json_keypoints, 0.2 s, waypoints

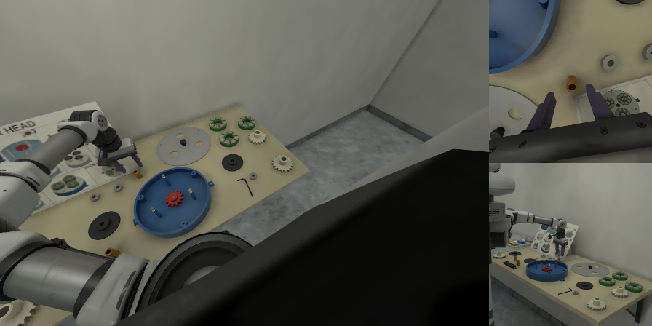R 796 184 74, 0 0 -100, -1 100 0, 52. Base. Camera 236 -35 603, 54 -29 -79, -47 -88 0
{"arm": {"points": [795.9, 183.9, 193.9, 796.3, 147.9, 74.0, 795.5, 219.6, 73.9]}, "base": [0.0, 0.0, 0.000]}

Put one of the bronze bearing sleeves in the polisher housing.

{"arm": {"points": [795.6, 185.6, 178.9, 796.2, 149.8, 59.0, 795.3, 221.5, 58.9]}}
